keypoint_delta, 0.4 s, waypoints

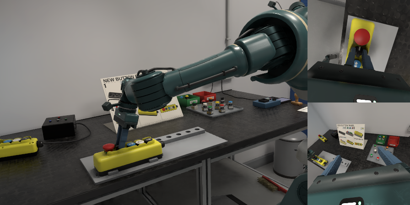R 454 24 1269, -78 44 44, 50 1 87, 110. L -144 363 881, -26 96 -13, -45 0 89, 20. Base. Camera 459, -2 24 97, 100 7 0

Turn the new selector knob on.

L518431488501500511491500507 B500500500
